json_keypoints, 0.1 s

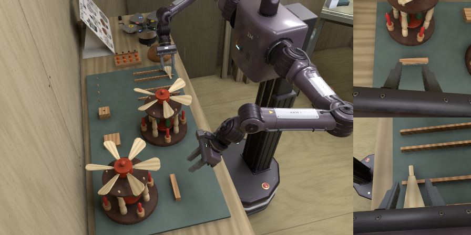R 362 -346 59, 8 64 -77, 99 -13 0, 48. L 529 378 197, 59 -16 -79, -26 -96 0, 37. Base. Camera 810 979 1127, -24 -65 -72, -94 35 0
{"right": {"points": [351.4, -422.3, 150.4, 328.1, -341.1, 58.7, 395.1, -350.2, 58.5]}, "left": {"points": [457.9, 397.9, 291.5, 521.4, 350.8, 196.7, 536.5, 406.1, 196.7]}, "base": [0.0, 0.0, 0.000]}

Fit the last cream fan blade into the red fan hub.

{"right": {"points": [352.3, -422.2, 133.7, 328.1, -341.2, 42.0, 395.2, -349.7, 41.8]}, "left": {"points": [458.2, 397.8, 291.4, 521.7, 350.6, 196.6, 536.7, 406.0, 196.6]}, "base": [-0.2, 0.0, 0.000]}
